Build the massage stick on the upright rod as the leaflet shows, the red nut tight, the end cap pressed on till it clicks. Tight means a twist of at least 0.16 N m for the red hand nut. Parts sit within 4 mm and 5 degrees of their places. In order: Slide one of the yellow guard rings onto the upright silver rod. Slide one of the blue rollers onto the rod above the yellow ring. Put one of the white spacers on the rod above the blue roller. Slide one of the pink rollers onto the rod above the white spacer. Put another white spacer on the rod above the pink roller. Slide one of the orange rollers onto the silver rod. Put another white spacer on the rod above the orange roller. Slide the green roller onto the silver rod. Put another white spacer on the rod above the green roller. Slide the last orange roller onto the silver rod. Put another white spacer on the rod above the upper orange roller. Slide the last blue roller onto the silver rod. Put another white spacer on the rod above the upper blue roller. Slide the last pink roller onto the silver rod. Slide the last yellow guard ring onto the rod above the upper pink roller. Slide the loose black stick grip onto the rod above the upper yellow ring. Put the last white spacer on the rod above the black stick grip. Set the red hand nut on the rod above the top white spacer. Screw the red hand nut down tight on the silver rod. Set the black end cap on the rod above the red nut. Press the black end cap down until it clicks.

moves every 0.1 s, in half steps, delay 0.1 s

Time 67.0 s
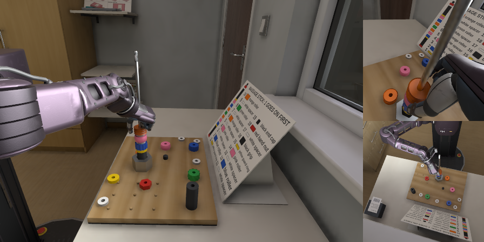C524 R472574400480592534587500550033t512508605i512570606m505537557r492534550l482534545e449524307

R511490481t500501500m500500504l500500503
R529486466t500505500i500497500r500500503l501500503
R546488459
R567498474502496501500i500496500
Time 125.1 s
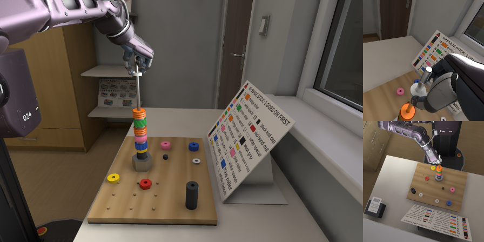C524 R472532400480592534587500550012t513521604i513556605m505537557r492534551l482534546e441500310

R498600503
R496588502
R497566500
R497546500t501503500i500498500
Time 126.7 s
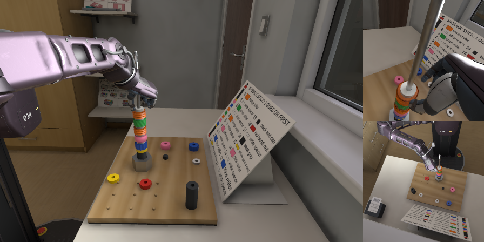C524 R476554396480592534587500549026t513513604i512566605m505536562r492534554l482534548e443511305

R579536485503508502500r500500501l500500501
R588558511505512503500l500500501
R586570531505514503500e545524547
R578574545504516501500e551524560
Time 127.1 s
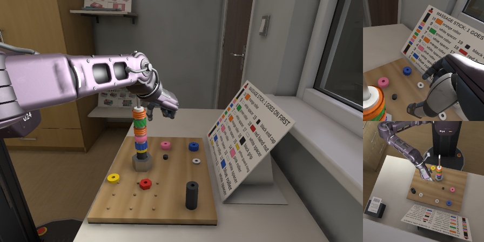C524 R491561394481591538590501544033t512508604i512571605m505536562r492534555l482533549e446516306

R572574554503516500500l501499501e550528567
R564576565501518498500e551530577
R556576574498520499500
R548574581497520498500
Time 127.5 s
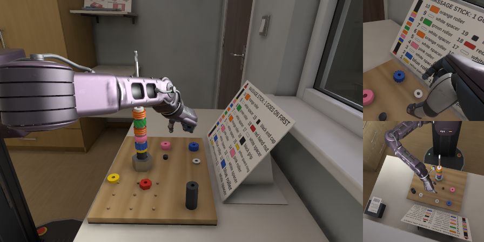C524 R505576404484590541594501534033t512508604i512571605m505536562r492534555l482533550e456522319

R545574586495520497500
R541572580495518497500
R536570574495516497500
R526558560497514498500
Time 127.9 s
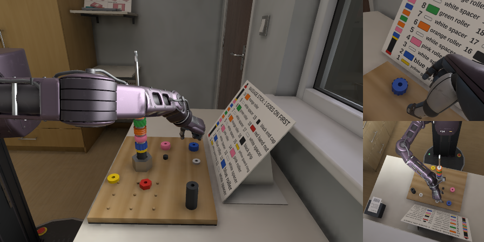C524 R514591419490591539597501522033t513508604i512571605m505536562r492534555l483533550e463530338

R517544546e508528562
R508528527500506497500
R502512514500502497500
R499504504
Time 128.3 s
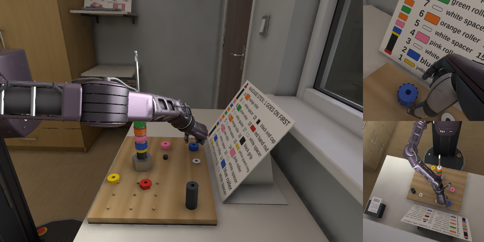C524 R518599427493592539599501517033t513508604i512571605m505536562r492534555l483533550e465536350

hold
hold
R496516509t500501500i500499500
R495532518t500506500i500494500l500500499
R495538521t500501500i500499500l500501500
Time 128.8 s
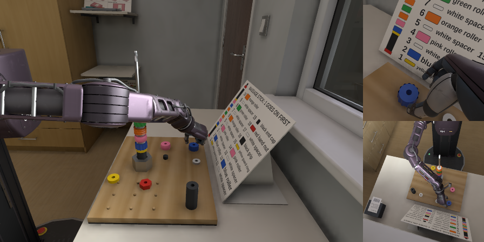C524 R518600427493592539599500517033t513508604i512571605m505536562r492534555l483533550e465537352

R496532517t500506500i500495500l500500499
R496520509i500495500l500500501
R495510507i500495500
Rt500504500i500495500
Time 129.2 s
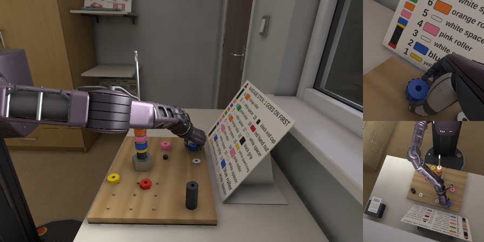C524 R517607430493592539599500517025t513513604i512566605m505536562r492534555l482533550e465542355

R499500502t500504500i500494500
Rt500502500i500497500
Rt500506499i501493499m500500499r500500499l500500498
Rt501511498i502489497m500500497r500500497
R497490500t501512498i502488497l501500498
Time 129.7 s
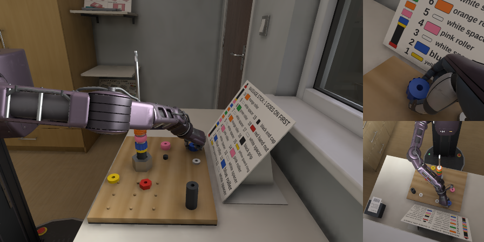C524 R517607431493592539599500517022t513514605i512562606m505536562r492534555l482533550e465542355

R497474500t501514497i501487497m500500497l501500498
R494448491500498500500m500500497r500500498l501500498
R488422479500496500500t501513498i501488498r500500498
R481404467500494500500m500500497r500500498l500500498e496430446
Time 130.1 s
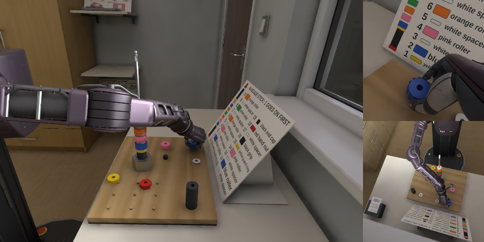C524 R517603430493592539598500517021t513515604i513561605m505536558r492534552l483533547e465539354

R477396459500492500500e491424440
R477394457502490501500m500500498r500500498l500500498e487428439
R477394457502488501500e483436441
R478394455500488500500i501487497m500501498r500500498l500501498
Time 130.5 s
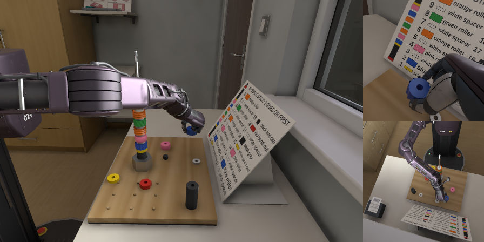C524 R513583423491592539598500522021t513516604i513562605m505536555r492534550l482533546e464526342

R476392454500488500500
R475394455499490502500
R476394458499490502500m500501499r499501499l500501499
R476394458497488500500e470458456
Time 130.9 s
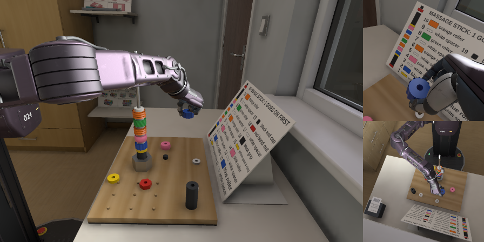C524 R509563414488592538596500529021t513515604i512561605m505537553r492534548l482534544e459516331

R471394458498488499500e470460459
R468394458498488499500e468462463
R466396461500488500500r500501499e470468466
R461398462499488502500e471470472
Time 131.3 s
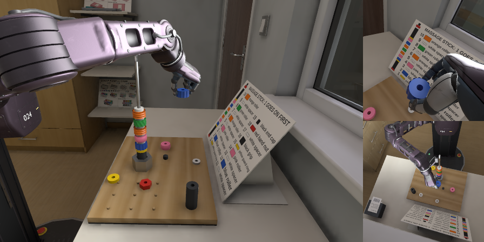C524 R504542405486592537593500536022t513515604i512561605m505538553r491535548l482534543e453508323

R454398465499488502500e470468474
R442406471498488499500
R429410479500488500500
R419424487500490500500
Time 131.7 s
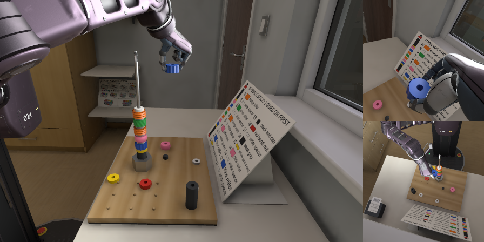C524 R496523398483592535590500543022t513515604i512561605m505538553r491536547l482535543e447502317

R416442494499492502500
R426462497499494502500
R443476497
R465486497500498500500e483492486
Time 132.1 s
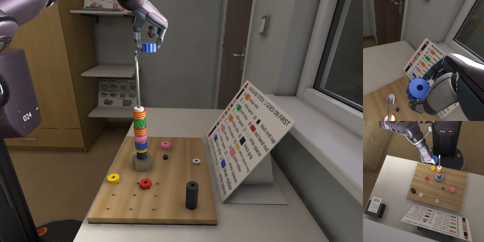C524 R480511395481592534588500548022t513515604i512561605m505538553r491536547l482535543e441497313

R484494498500498500500e489494492
hold
hold
hold
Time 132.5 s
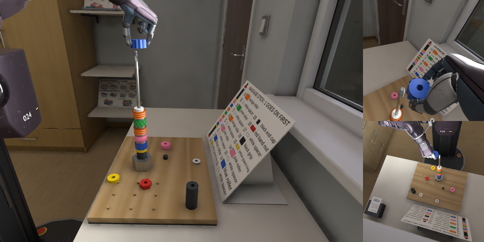C524 R476509395481592534587500549022t513515604i512561605m505538553r491536547l482535543e439496311

hold
R488500516
R481500531
R479504534
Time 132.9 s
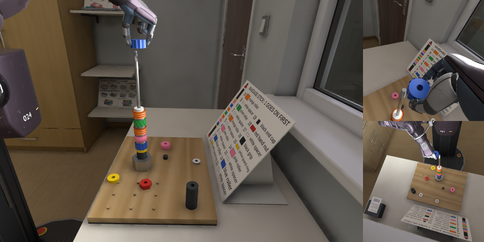C524 R475509396480592534587500550022t513515604i512561605m505538553r491536547l482535543e439496312

R483510527
R488516516
R495520507
R498532503
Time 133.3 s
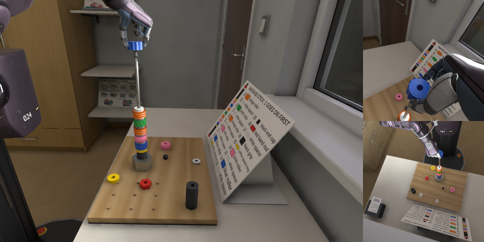C524 R472512401481592534587500550022t513515604i512561605m505538553r491536547l482535543e440495314

R499548502t500513498r500501500l500501500
R499574502
R499596502e508534479
R499608502e508536479
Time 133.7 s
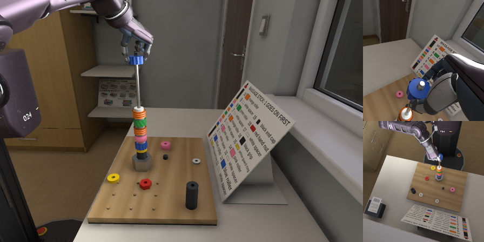C524 R472523401481592534587500549022t512515604i512561605m505538553r492536547l482535543e441499312

R499608502e510538485
R497602500e511540488
R497592500e511536491
R499570502
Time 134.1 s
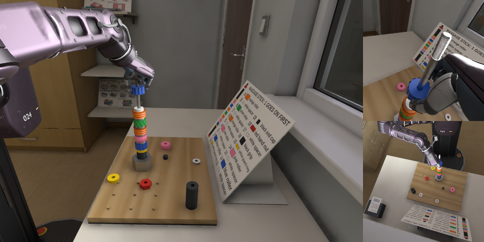C524 R472544400480592534587500550022t512515605i512561605m505538553r492536547l482535543e443506309

R498550503t500510498i501491498
R498528503t500503500i500497500
R499512502t500499500i500501500
Rt500497500i500503500
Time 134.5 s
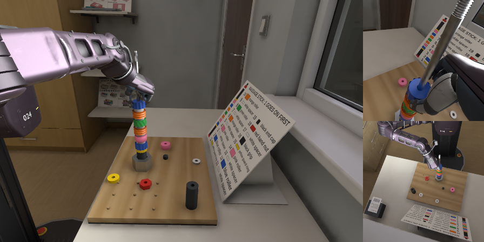C524 R472553401480592534587500550023t512515605i512562605m505538553r492536547l482535543e445510308

Rt500495500i500505500
Rt501493500i501508500m500499504r500498502l500498502
Rt501496500i501505500m500498506r500499503l500499502
Rm500498506r500498506l500499504
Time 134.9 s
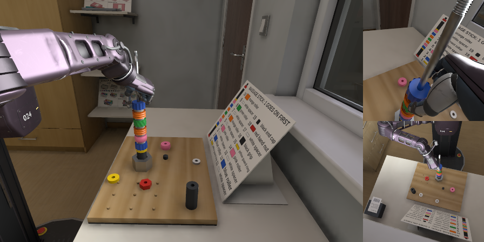C524 R472553400480592534587500550031t512509605i512568605m505537554r492535548l482534544e445511308

R502496494m500500506r500500504l500499502
R511490478l501498503
R528490464500502500500t500503500i500498500r500499503l501499504
R550502454500506500500t500508500i500493500m500500501r500499502l501500502
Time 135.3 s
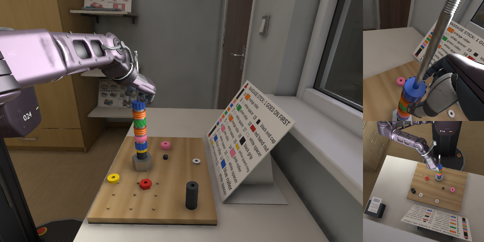C524 R474552398480592534587500549032t513508605i513569605m505537561r492535553l482533547e444511307

R568526462500512500500t500501500i500499500m500500501r500499502l500500502
R581554479500518500500t500506500i500494500m500499500e514524508
R586574500500522500500t500501500i499500500m500500501r500500501e529522525
R586584514500524500500t500501500i500499500
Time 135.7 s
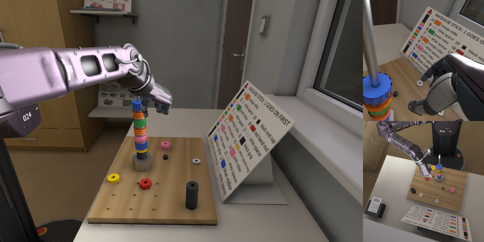C524 R487558391483592536591501542024t513513605i513565605m505536562r492533555l482533550e444515304

R579588524500524497500
R574592530500524497500
R571592535498524499500
R568594536498524499500
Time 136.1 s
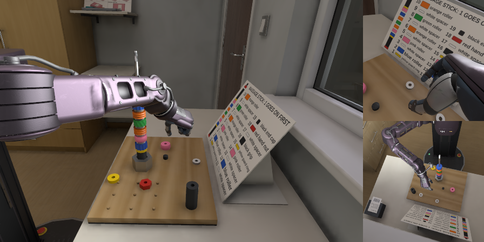C524 R503576396489592537596501527024t513514605i513565605m505537563r492534555l482533550e452522313

R563592535500524497500e539550567
R555588534501522498500
R542576530501518498500
R527558524501512498500
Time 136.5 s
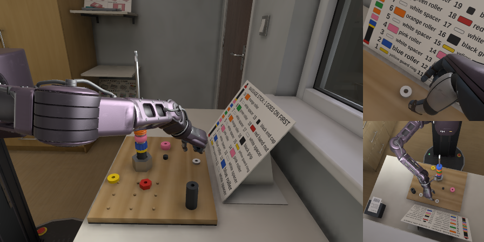C524 R516594402494592538599501513024t513514605i513565605m505537563r492534555l482533550e460531326

R516534516
R504514508
R499502504
hold
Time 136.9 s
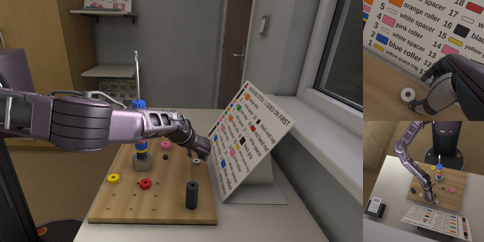C524 R519600404496592539600500509024t513514605i513565605m505537563r492534555l482533550e462537331

hold
hold
R497516510500502497500t500501500i500499500
R497532518t500506499i500494499m500500498r500500499l500500499
R496540519500502497500t500501500i500499500m500500499r500501500l501500500
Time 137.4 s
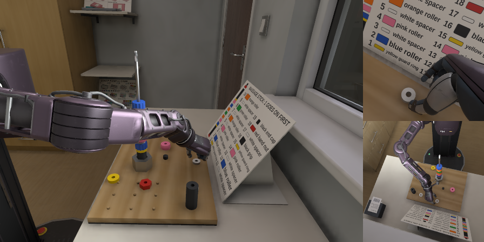C524 R519601405497592539600500509024t513514605i513565605m505537563r492534555l482533550e462538332

R498532516500502497500t500505499i500495499m500500499r500500499
R497520510t500503500i500497500m500500501r500500501l500500501
R498512506t500504500
R498504503501500498500t500503501i500497501
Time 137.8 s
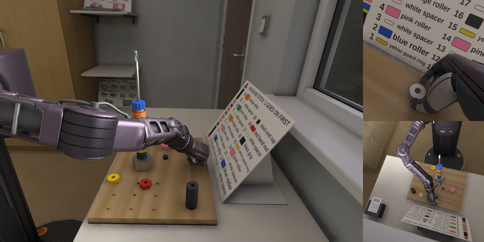C524 R519608408499592539600498507017t513518604i513560605m505537562r492534555l482533550e462544335

Rt500503500i500497500
Rt500504500i500496500
R499502502t500505500i500495500
Rt500501500i500499500
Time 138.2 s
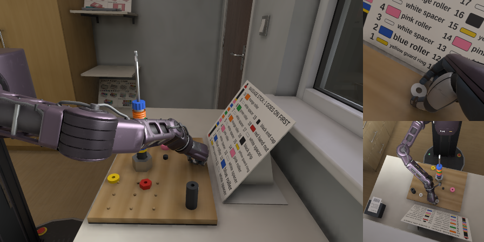C524 R518608408499592539600498507014t513520605i513557605m505537562r492534556l482533550e462544335

Rt500505499i500496499m500500499r500500499l501500499
Rt500506498i500495498m500500497r500500497l501500498
Rt500508498i500493498
Ri501494499m500500497l501500498
